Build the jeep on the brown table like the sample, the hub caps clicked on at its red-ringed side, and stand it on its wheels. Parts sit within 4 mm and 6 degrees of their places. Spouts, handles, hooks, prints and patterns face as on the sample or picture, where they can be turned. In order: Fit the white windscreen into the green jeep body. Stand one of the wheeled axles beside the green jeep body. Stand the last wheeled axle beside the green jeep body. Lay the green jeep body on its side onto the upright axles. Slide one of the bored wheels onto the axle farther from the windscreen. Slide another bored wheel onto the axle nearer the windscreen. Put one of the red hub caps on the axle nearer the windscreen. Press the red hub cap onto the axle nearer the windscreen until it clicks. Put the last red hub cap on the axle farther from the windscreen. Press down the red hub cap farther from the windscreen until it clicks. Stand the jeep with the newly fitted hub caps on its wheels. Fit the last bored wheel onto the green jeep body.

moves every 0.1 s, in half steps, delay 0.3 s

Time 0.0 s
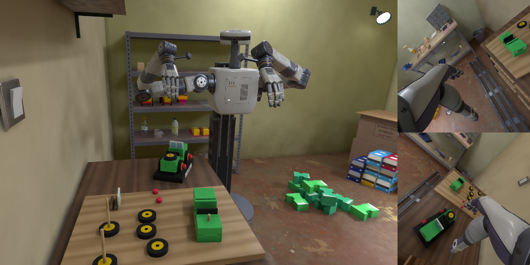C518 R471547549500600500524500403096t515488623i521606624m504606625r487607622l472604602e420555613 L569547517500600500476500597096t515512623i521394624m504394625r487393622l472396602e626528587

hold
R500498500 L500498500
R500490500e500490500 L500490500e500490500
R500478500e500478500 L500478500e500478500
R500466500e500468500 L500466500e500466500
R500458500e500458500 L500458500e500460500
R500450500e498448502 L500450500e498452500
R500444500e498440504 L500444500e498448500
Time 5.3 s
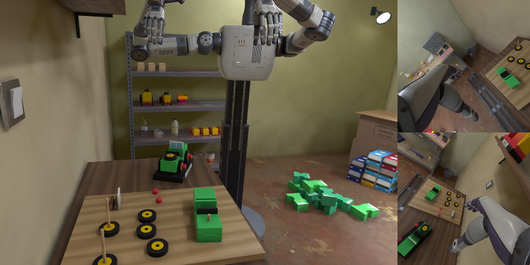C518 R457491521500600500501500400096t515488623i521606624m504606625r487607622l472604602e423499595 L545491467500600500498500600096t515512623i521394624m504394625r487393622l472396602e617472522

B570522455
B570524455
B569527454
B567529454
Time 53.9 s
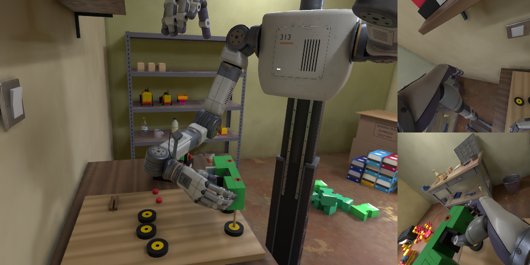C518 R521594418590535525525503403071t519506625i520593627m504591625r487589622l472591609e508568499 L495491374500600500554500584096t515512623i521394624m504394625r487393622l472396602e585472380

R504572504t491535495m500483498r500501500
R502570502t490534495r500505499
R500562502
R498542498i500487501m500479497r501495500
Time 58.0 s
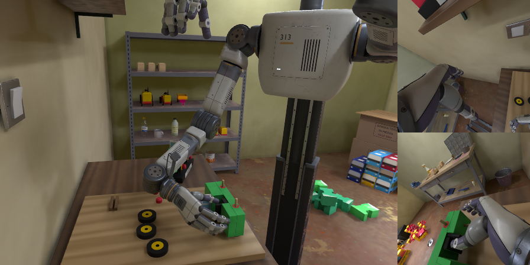C518 R516609416587544521519511402080t515498625i521592626m504596625r487595622l472595607e507568499 L495491374500600500554500584096t515512623i521394624m504394625r487393622l472396602e585472380

R448494479497512538500t500504500i500497500m500498500
R442506475497510538500t500497500i500500499m500499500
R439516473499510538500i500503500
R439524473499512538500
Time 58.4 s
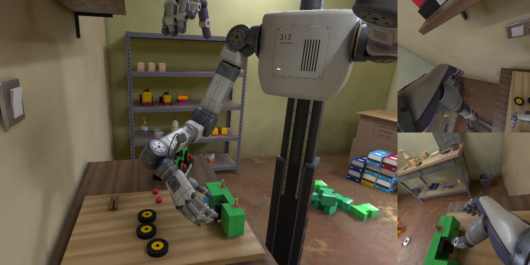C518 R509604413576563515509512401072t515505625i521591626m504592625r487593622l472593607e504567502 L495491374500600500554500584096t515512623i521394624m504394625r487393622l472396602e585472380

R442530475497512538500
R444534475497512538500
R444534475497512538500
R447534475497512538500
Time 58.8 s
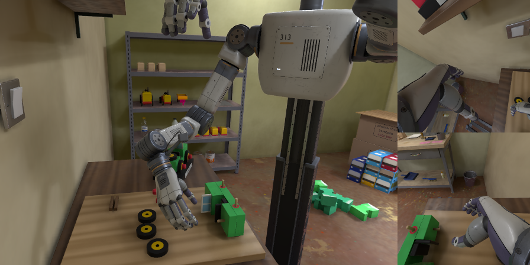C518 R495608407556583508496512401074t515502625i521591626m504591625r487593622l472593607e500565501 L495491374500600500554500584096t515512623i521394624m504394625r487393622l472396602e585472380

R452534478497512538500
R458530480497510538500
R466524483500510540500
R475518486499512538500
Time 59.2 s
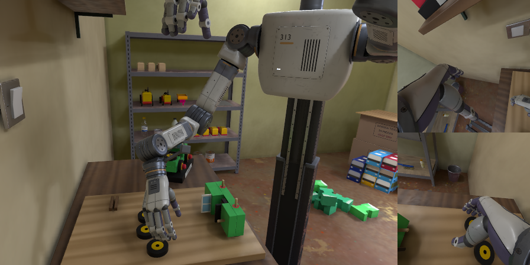C518 R484615402536593504487509401074t515502625i521591626m504591625r487593622l472593607e499564500 L495491374500600500554500584096t515512623i521394624m504394625r487393622l472396602e585472380

R487514491499510530500
R493510495498506522500
R498504498499502512500
hold
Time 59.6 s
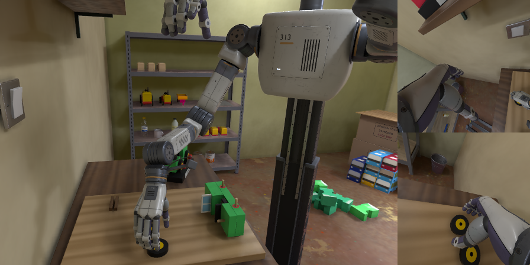C518 R476620398508600501477503403074t515502625i521591626m504591625r487593622l472593607e503566499 L495491374500600500554500584096t515512623i521394624m504394625r487393622l472396602e585472380

hold
hold
R500506500
R500514500
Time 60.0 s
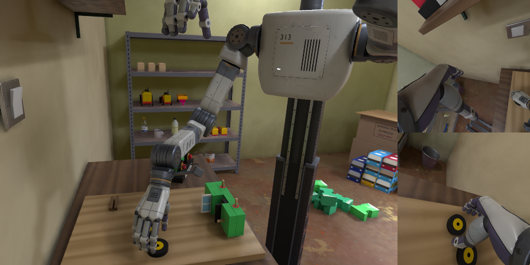C518 R475621398500600500475500403074t515502625i521591626m504591625r487593622l472593607e504566500 L495491374500600500554500584096t515512623i521394624m504394625r487393622l472396602e585472380

R500524500
R500530500t500505500i500495500m500494500r500495500l500491502
R500526500498502502500t500511500i500489500m500488500r500489500l500490502
R500518500t500511500i500489500m500488500r500489500l500491501
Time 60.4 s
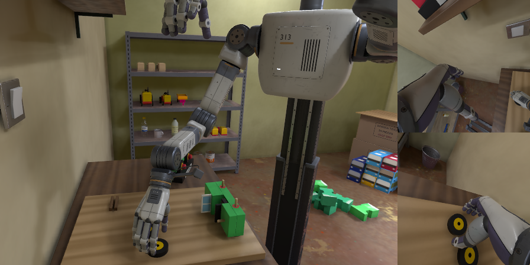C518 R475623398500600500475500403074t515502625i521591626m504591625r487593622l472593607e504566499 L495491374500600500554500584096t515512623i521394624m504394625r487393622l472396602e585472380

R500510500t500510500i500495500m500495500r500490500l500495500
Rt500499500i500500499m500501500r500494500l500495500
Rt500505500i500497500m500499500
Rt501511499i500493500m500496500
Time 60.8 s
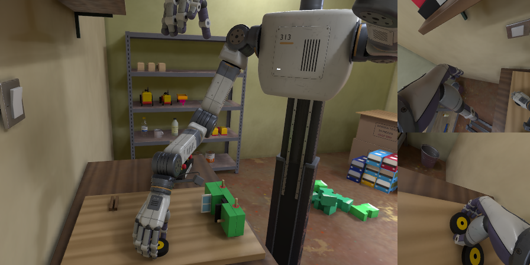C518 R475628398500600500474499403055t515511625i521582626m504580625r487581622l472582609e505567499 L495491374500600500554500584096t515512623i521394624m504394625r487393622l472396602e585472380

Rt501517498i500491500m500495499
R500498500
R504492502t501517498i499489499m500492499r500496500l500497500
R508482503i499488499
R523468508500498500500m501492499
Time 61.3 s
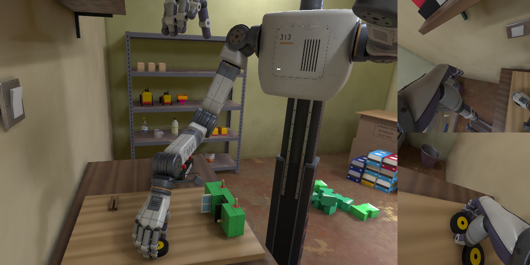C518 R475628398499600500474499403054t515512625i521581626m504581625r488577622l472579609e505567499 L495491374500600500554500584096t515512623i521394624m504394625r487393622l472396602e585472380

R539454514500494500500
R560444523502490500500
R575440527502488500500
R585440528500488498500
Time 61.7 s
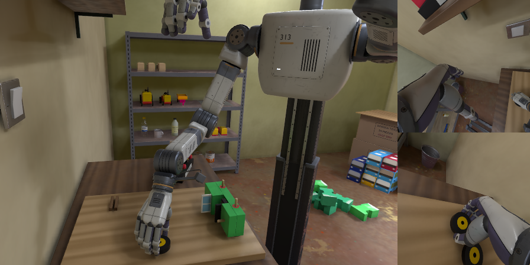C518 R478623399500600499475499403053t516513625i521581626m504580626r488574622l472576609e506568502 L494491374500600500554500584096t515512623i521394624m504394625r487393622l472396602e585472380

R587442530500486498500
R589444530500486498500
R591446532502486500500
R591450532502486500500
